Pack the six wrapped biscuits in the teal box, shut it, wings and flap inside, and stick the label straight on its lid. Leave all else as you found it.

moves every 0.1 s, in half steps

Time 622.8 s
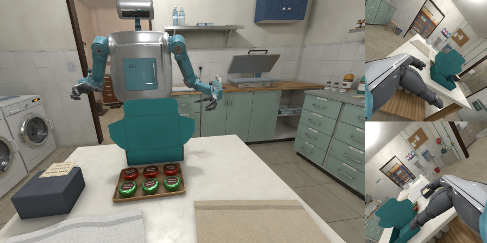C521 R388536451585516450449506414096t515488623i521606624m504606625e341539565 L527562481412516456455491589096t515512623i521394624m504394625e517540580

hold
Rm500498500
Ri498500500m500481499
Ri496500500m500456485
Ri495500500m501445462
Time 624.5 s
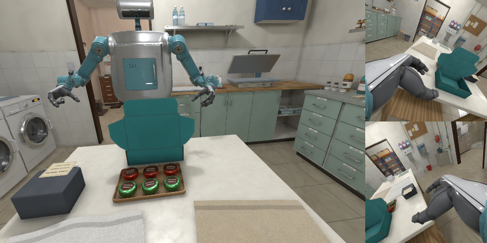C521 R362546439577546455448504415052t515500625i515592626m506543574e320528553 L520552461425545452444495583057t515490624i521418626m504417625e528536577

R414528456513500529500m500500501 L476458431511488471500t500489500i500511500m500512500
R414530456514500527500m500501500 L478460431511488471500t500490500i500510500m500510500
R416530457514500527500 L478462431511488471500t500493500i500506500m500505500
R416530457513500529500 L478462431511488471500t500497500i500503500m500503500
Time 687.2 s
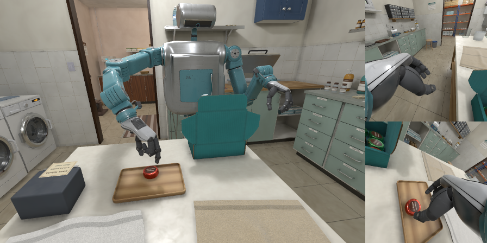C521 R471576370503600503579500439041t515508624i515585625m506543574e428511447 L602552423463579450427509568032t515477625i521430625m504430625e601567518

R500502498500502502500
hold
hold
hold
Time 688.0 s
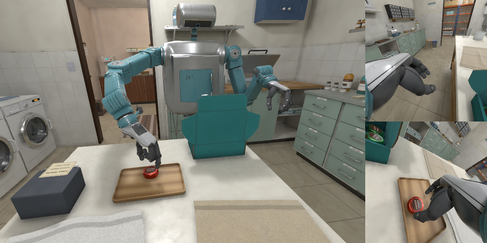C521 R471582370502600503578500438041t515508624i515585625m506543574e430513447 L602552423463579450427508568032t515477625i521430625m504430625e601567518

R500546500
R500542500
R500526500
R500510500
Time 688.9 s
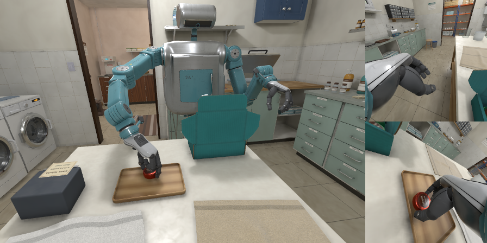C521 R471590370502600503579500438035t515512624i515580625m506543574e434518446 L602552423463579450427509568032t515477625i521430625m504430625e601567518

Rt500504500i500495500
Rt500504500i500495500
Rt500499500i500499500
Rt500503500i500496500m500500499
Rt501508499i501492499m500500497
Rt501512499i501489498
Rm500500497
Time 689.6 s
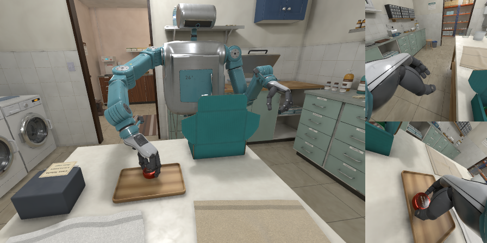C521 R471590370502600503578500438031t515514624i515577625m506543572e434518446 L602552423463579450427508568032t515477625i521430625m504430625e601567518

R500482500t500513498i501488498m500500497
R500446500m500500497
R507424512m500500497
R517426539t501512499m500500497
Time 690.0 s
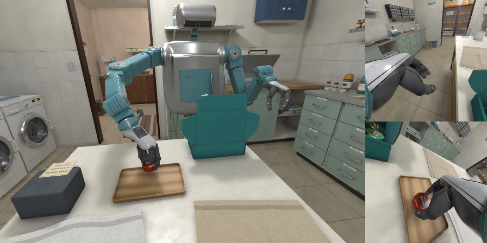C521 R471581370502600502578500438030t515515624i515576625m506543568e428513447 L602552423463578450427508568032t515477625i521430625m504430625e601567518

R529446565e432446524
R538468586m500500497e437450530
R546484598e450460527
R548488603e461468523
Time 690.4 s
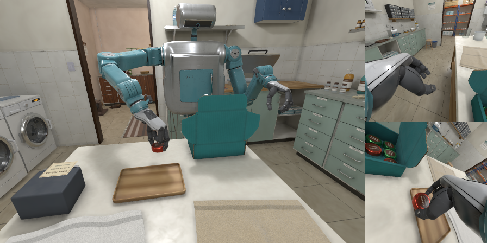C521 R479573387501600502578500438030t515515624i515576625m506544565e416503453 L602552423463578450427508568032t515477625i521430625m504430625e601567518

R551490599m500501498e473474518
R557490595
R570492583
R583494570
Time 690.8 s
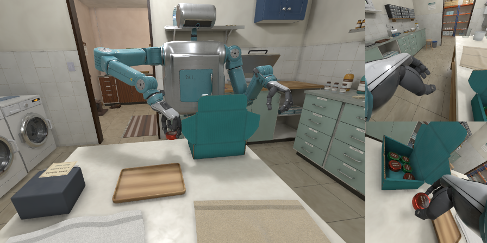C521 R491571406502600502579500438030t515515624i515576625m506544563e412499455 L602552423463578450427509568032t515477625i521430625m504430625e601567518

R597498551
R603500532
R607502518e579512456
R609502509e587510458
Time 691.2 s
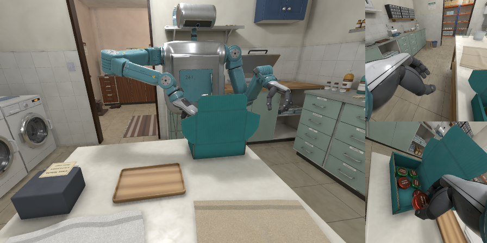C521 R512571414502600503578500438030t515515624i515576625m506545563e425501447 L602552423463579450427508568032t515477625i521430625m504430625e601567518

R587502505e574510469
R545502503e536506486
hold
hold
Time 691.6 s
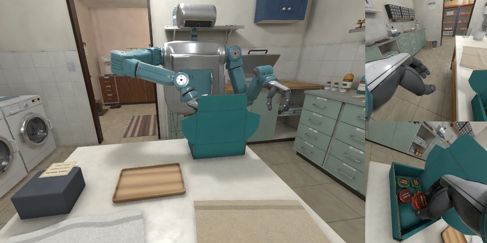C521 R523571415502600503578500438030t515515624i515576625m506545563e434503443 L602552423463578450427509568032t515477625i521430625m504430625e601567518

hold
R494534507
R488568514
R484576515
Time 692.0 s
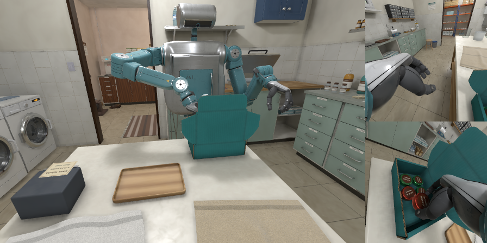C521 R522578416502600503578500438030t515515624i515576625m506545563e434507444 L602552423463579450427508568032t515477625i521430625m504430625e601567518

R487562509
R492548506
R495538505
R498522501
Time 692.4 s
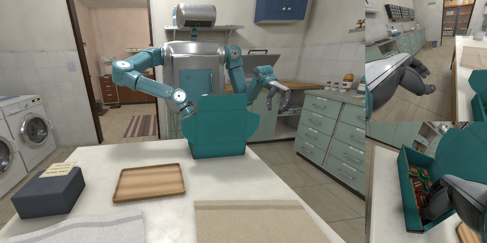C521 R520589418502600503579500438030t515515624i515576625m506545563e433514445 L602552423463579450427508568032t515477625i521430625m504430625e601567518

hold
hold
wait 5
Rt500506499i500494499
Rt499500500i500499500
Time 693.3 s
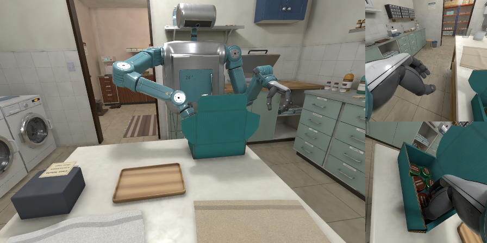C521 R520590418502600503579500438031t515514624i515576625m506545563e433515446 L602552423463579450427508568032t515477625i521430625m504430625e601567518

Rt500499500i500501500
Rt500499500i500502500
Rt500498500i500502500
Rt500497500i500503500
Rt500495500i500506500m500499504
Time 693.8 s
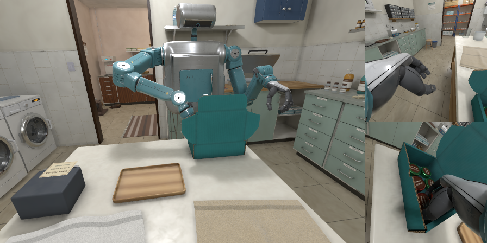C521 R520590418502600503579500438036t515511624i515580625m506544563e433515446 L602552423463579450427508568032t515477625i521430625m504430625e601567518

Rm500498507
Ri500504500m500498507
Rm500500506
R502482500m500501505
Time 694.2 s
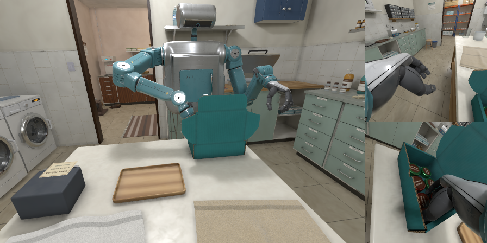C521 R520590418502600503578500438041t515508624i515585625m506543572e433515446 L602552423463579450427508568032t515477625i521430625m504430625e601567518

R504450499e496464493
R506424491500502498500t500501500e494450490
R510412486501508494500e494448492
R498424485502516490500e479466503
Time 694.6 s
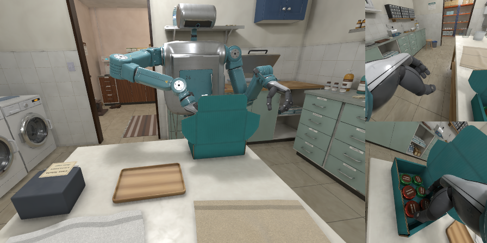C521 R521574416505600503576498435041t515508624i515585625m506543574e432506444 L602552423463578450427508568032t515477625i521430625m504430625e601567518

R474452489504524484500
R456478495507530481500
R449488498507534481500
R449488498505534481500
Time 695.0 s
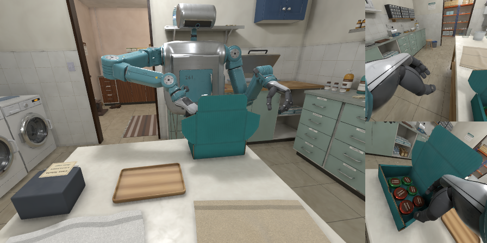C521 R513569415519598504559492420041t515508624i515585625m506543574e422507449 L602552423463578450427508568032t515477625i521430625m504430625e601567518

R451488498505532479500
R451488498505532479500
R452490494505534481500
R455490491505534481500
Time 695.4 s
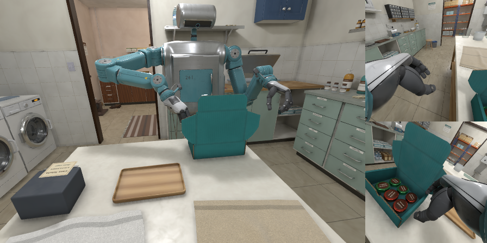C521 R503566414534594501537488408041t515508624i515585625m506543574e411511458 L602552423463578450427508568032t515477625i521430625m504430625e601567518

R458488487505532481500
R460488480505532481500
R463490474505534479500
R466492471505534479500e483500518
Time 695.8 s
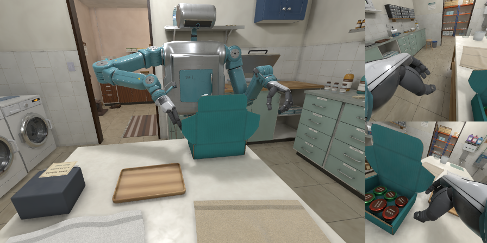C521 R496564409547588495512488401041t515508624i515585625m506543574e404513465 L602552423463578450427508568032t515477625i521430625m504430625e601567518

R467490467505534481500e488500514
R470488464505532481500
R469492466505532481500
R469492466505534481500
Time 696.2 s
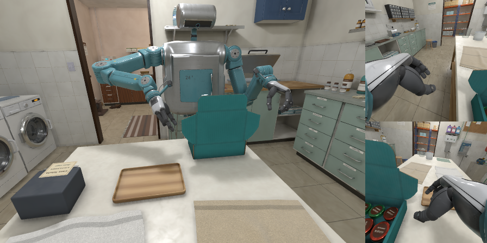C521 R490561402557581485487492401041t515508624i515585625m506543574e402513468 L602552423463578450427509568032t515477625i521430625m504430625e601567518

R469490466505534481500
R472488464505532479500
R472490462504530476500
R479490460499522473500
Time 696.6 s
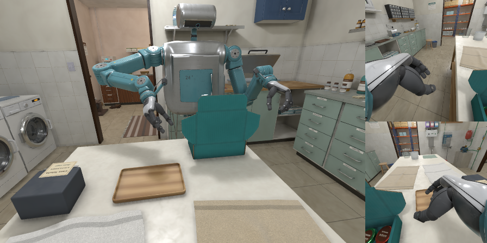C521 R484559393565571474464499407041t515508624i515585625m506543574e401515469 L602552423463578450427508568032t515477625i521430625m504430625e601567518

R490490458492512467500
R498488458486506464500
R502488459484502463500
R502492468488500472500
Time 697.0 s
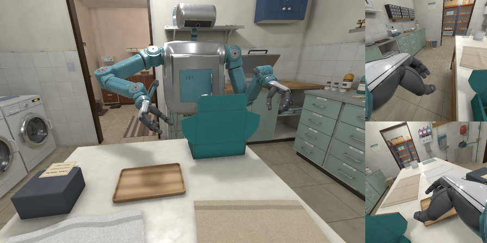C521 R484555384580550466461500408041t515508624i515585625m506543574e402521471 L602552423463579450427508568032t515477625i521430625m504430625e601567518

R500496484493500486500
R501498496
hold
hold
B499500500
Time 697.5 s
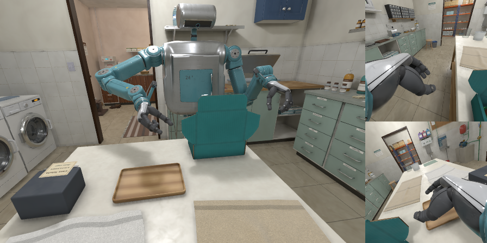C521 R484555383581547465461500408041t515508624i515585625m506543574e403523472 L602552423463579450427508568032t515477625i521430625m504430625e601567518

B491500500
B479500500
B473500500
B477500500
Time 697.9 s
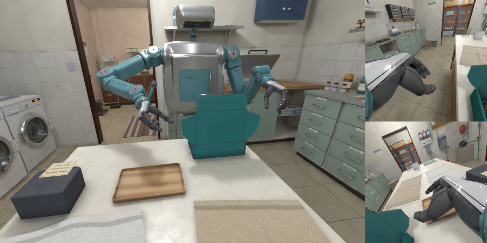C521 R483555391581547465461500408041t515508624i515585625m506543574e402523479 L601552431463578450427508568032t515477625i521430625m504430625e600567525

hold
hold
hold
hold
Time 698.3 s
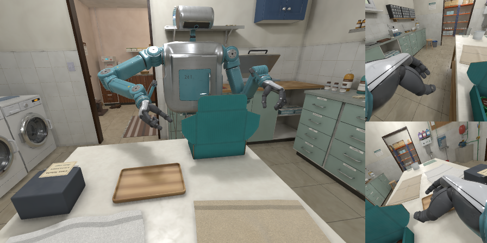C521 R483555393581547465461500408041t515508624i515585625m506543574e401523481 L601552433463579450427508568032t515477625i521430625m504430625e600567528

hold
hold
hold
hold
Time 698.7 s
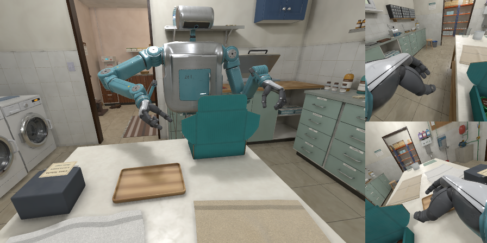C521 R483555393581547465461500408041t515508624i515585625m506543574e401523481 L601552433463579450427508568032t515477625i521430625m504430625e600567527

Rt500497501i501505501m500500507
Rt500490501i503511501m499508528
Rt500484500i505517500m498535546
Rt500484498i505515498m499559540
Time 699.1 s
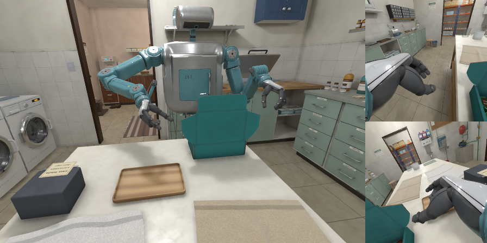C521 R483555393581547465461500408061t515498625i518597626m505552605e401523481 L601552433463579450427508568032t515477625i521430625m504430625e600567528

Rm499553521
hold
Rm499511500
hold
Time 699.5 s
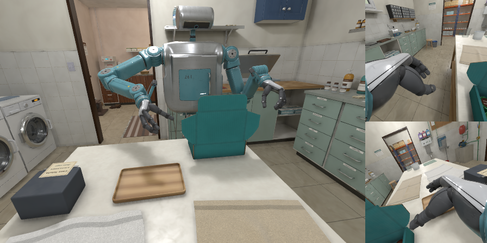C521 R483555393581547465461500408096t515489623i521606624m504605626e401523481 L601552433463579450427508568032t515477625i521430625m504430625e600567528

Rt500503501i500492501m500496500 L491494494500504498500
Rt500508501i500487501m500489499 L463474476498512491500
Rt500513501i500486501m500489500 L438454460498520483500
Rt500512500i500488500m500489500 L426446451499524481500
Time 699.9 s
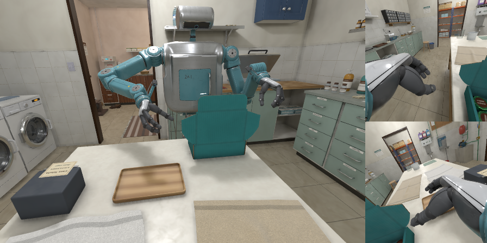C521 R483555393581547465461500408083t515497625i521593625m504596625e401523481 L594547429464580452433513573032t515477625i521430625m504430625e600565520

Rt500510500i500488500m500488500 L426446451499526481500
Rt500511500i500489500m500488500 L426446451499526481500
Rt500512500i500488500m500488500 L426446451497526481500
Rt500511500i500488500m500488500 L424444450497526481500
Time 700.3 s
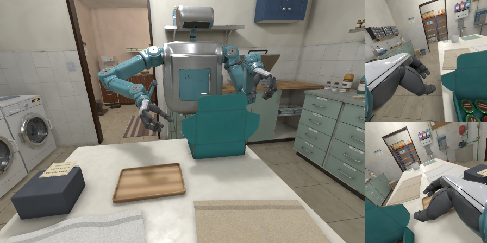C521 R483555393581547465461500408054t515511625i521578626m504582625e401523481 L578536419468585458450523584032t515477625i521430625m504430625e599558502

Rt500510500i500495500m500488500 L423444452497524481500e501444422
Rt500510500i500495500m500495500 L423446452499524481500e504438425
Rt500504500m500495500 L423452452499524481500e497438431
Rt501501499i500495499m500498499 L417462452498526483500e493440438
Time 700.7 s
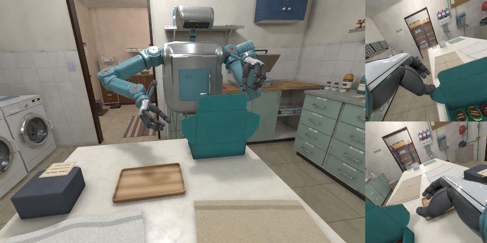C521 R483555393581547465461500408034t515522625i521570626m504572625e401523481 L562525409474589462470530590032t515477625i521430625m504430625e598546486

Rt501500500i500499500m500499500 L411476453498524485500e497438448
Rt500502500i500499500m500499500 L406488456498522485500e500434452
Rt500506500i500497500m500498500 L417496463497518487500e500438461
Rt500501500i501500500m500499500 L452502478e501466480
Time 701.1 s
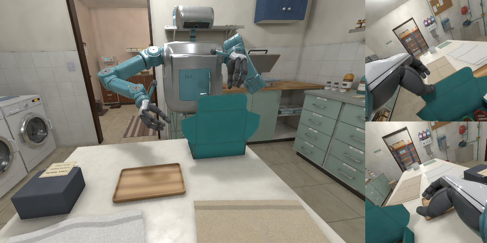C521 R483555393581547465461500408030t515524624i521568625m504569625e401523481 L544522400479591465488534593032t515476625i521430625m504430625e596532476

Rt500501500
Ri500502500
hold
Lt500499500i500501500m500501500
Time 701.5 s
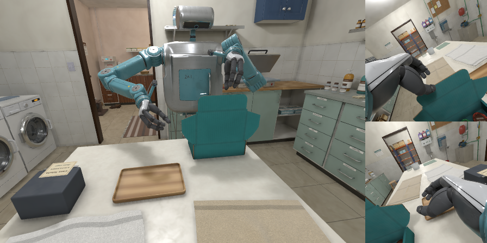C521 R483555393581547465461500408029t515524624i521569625m504569625e401523481 L542522399478591464489534593032t515476625i521430625m504430625e597531475

L499520498t500495500i500505500m500505500
L500548498t500495500m500505500
L500566498t500495500i500505500m500505500
L500568498t500495500i500506500m500505500
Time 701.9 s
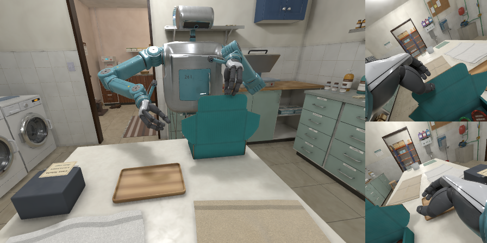C521 R483555393581547465461500408029t515524624i521569625m504569625e401523481 L542530399478591464489534593022t515472625i521435626m504435625e597535478

L500550498t500496500i500505500m500505500
Lt500496500i500506500m500505500
Lt500495500i500506500m500505500
L500500500t500495500i500506500m500505500
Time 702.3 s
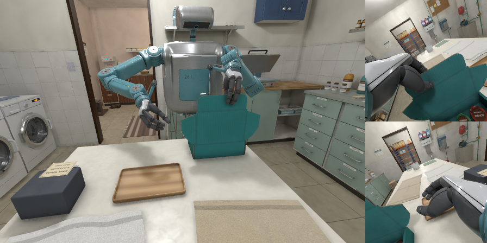C521 R483555393581547465461500408029t515524624i521569625m504569625e401523481 L542537398478591464489534593010t516466625i521442626m504441626e598539480

L498502508490500500500t500495500i500506500m500505500
L498504518474500496500t499495500i500506500m500506500
L498506526464500495500t499495500m500505500
L497506528462500495500t500491497i499508497m500502498
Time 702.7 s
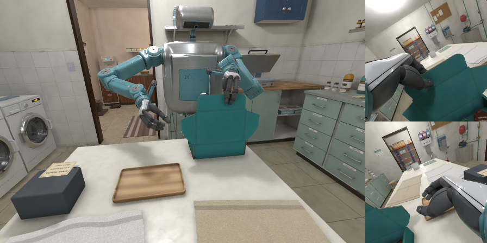C521 R483555393581547465461500408029t515524624i521569625m504569625e401523481 L542537401480585451490548587002t515463625i521445627m504448626e600544485

L498510526464500495500t502477490i498517492m500505496
L496510526462500495500t504466482i498523488m501509494e517536548
L498510526462500497500t504466482i499523488
L498510524462502497500t505466482i499524488m501511495
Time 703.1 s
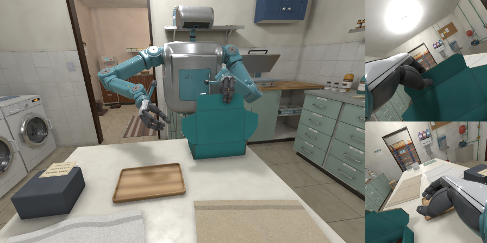C521 R483555393581547465461500408029t515524624i521569625m504569625e401523481 L541538406482570430491569572000t516460624i520448625m505448624e603551495

L497512520462500495500
L498512518460500494500t504467482
L496514516460500496500
L499514514460500496500
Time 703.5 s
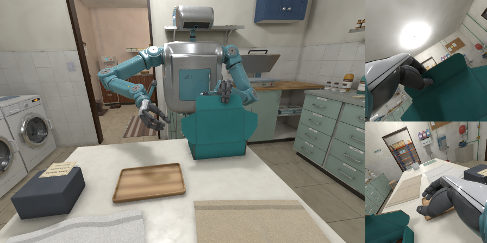C521 R483555393581547465461500408029t515524624i521569625m504569625e401523481 L541540409484549414494586550000t516460624i521448626m507449625e602559506

L499516512462500495500e485524542
L500520510462500495500e488518530
L500522508462500495500e492510516
L499526506462500497500
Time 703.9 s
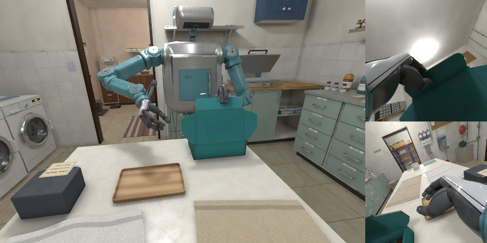C521 R483555393581547465461500408029t515524624i521569625m504569625e401523481 L541542411486525404497597526000t516460624i521447626m507448625e600563513

L500532500466500496500
L499536496472502497500
L501538488482502498500t503469484i497525487m498512493
L500540482492500498500
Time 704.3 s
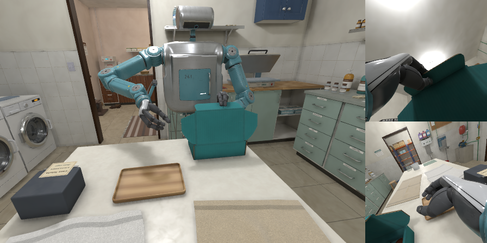C521 R483555393581547465461500408029t515524624i521569625m504569625e401523481 L540546412485504401499600504000t516458623i521447626m506447625e600562510

L502532484
L503522488
L502518492504500499500
L502518492
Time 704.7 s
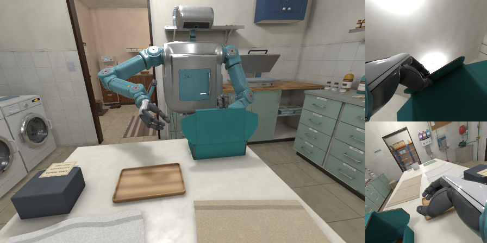C521 R483555393581547465461500408029t515524624i521569625m504569625e401523481 L540548410485501401500600501000t514459624i521448626m502446625e599561508

hold
hold
hold
L503512497t504478491i498516493m502510496
L502504499t501495498i500504498m501502499
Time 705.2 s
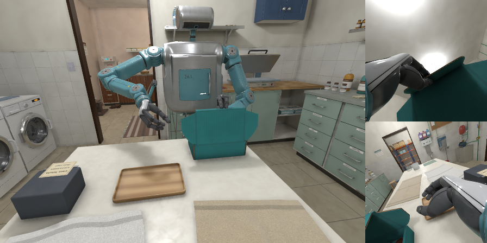C521 R483555393581547465461500408029t515524624i521569625m504569625e401523481 L540548411485502401500600502000t514460624i520447626m502446626e599561508

L502498499t500501500i501499500m500499500
L503490497506498501500t500501500i501499500m499498500
L501486494t500502500i500499500m499498500
L501482494506500501500t500503500i500499499m500498499
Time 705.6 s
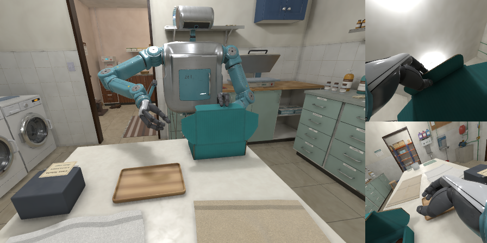C521 R483555393581547465461500408029t515524624i521569625m504569625e401523481 L540546410485504401500600504004t514461624i521443627m501443626e600561509

L502476499506500501500t500507500i500494499m500494499
L500470508506500501500t500512500i500487498m501489499
L498462532506500501500t501511500i499485498m502490500
L500458551507500504500i499488498
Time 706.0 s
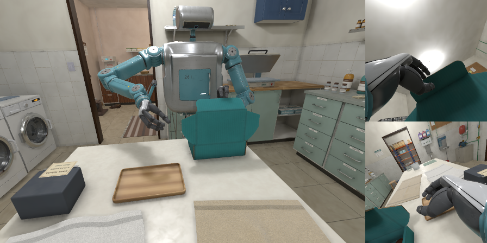C521 R483555393581547465461500408029t515524624i521569625m504569625e401523481 L540539414485509402499600509027t515473624i521430624m503432625e601562512

L515468547514500512500i500497500
L533480531520502519500i500503501
L548494516523504524500
L552500507524504527500i500503501
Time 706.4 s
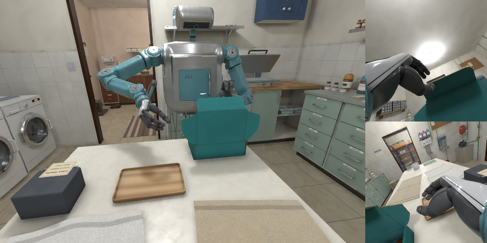C521 R483555393581547465461500408029t515524624i521569625m504569625e401523481 L547536420481521404485596524029t515475624i521430625m504431625e604564521

L553504503526504529500
L551504502526504529500
L553504503524504529500
L553504501524504527500
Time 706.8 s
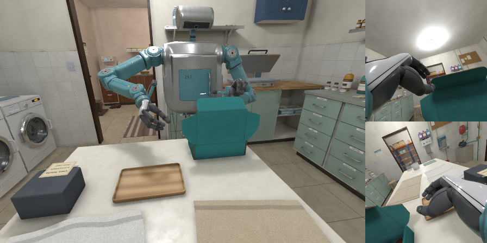C521 R483555393581547465461500408029t515524624i521569625m504569625e401523481 L558537421472533410468585542029t515475624i521431625m504431625e611562526

L553506501526504527500
L553506503526504527500
L553506503526502529500
L550506498526504529500
